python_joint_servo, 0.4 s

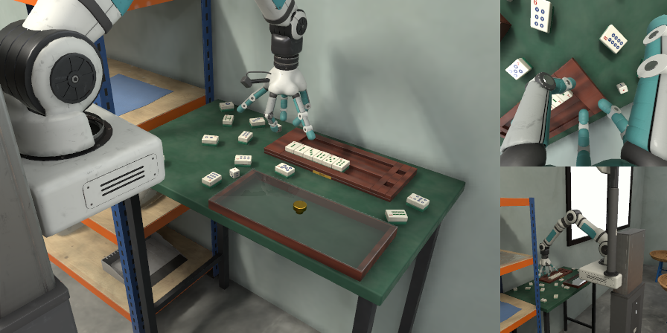R joints -5 48 88 0 44 2, 658 57 73, 0 0 -100, 100 5 0, 51, tips 0 -34 147, 113 -37 129, 20 28 146, -19 27 147, -110 -35 132. Torso joints 697. Base. Camera -209 -632 612, 63 58 -52, 68 -73 1
arm.servo_j([-0.094, 0.842, 1.532, 0.003, 0.762, 0.043])
arm.gripper.move(0.051)
arm.move_thumb(0.000, -0.034, 0.147)
arm.move_index(0.113, -0.037, 0.129)
arm.move_middle(0.020, 0.028, 0.146)
arm.move_ring(-0.019, 0.027, 0.147)
arm.move_little(-0.110, -0.035, 0.132)
torso.move(0.697)
base.move(0.000, 0.000, 0.000)

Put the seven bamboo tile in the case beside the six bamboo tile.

arm.servo_j([-0.287, 0.903, 1.422, -0.001, 0.810, 0.084])
arm.move_middle(0.021, 0.028, 0.146)
arm.move_ring(-0.020, 0.027, 0.147)
arm.move_little(-0.114, -0.036, 0.128)
